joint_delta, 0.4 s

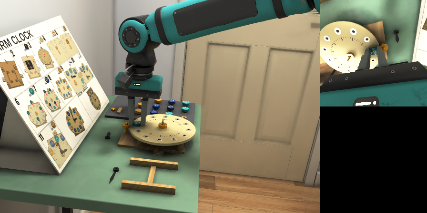R joints 27 10 102 0 68 68, 666 -304 49, 0 0 -100, 100 -9 0, 20. Camera 602 520 439, 1 -92 -39, -100 -3 6

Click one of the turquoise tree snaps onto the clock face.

R500500498500503500515
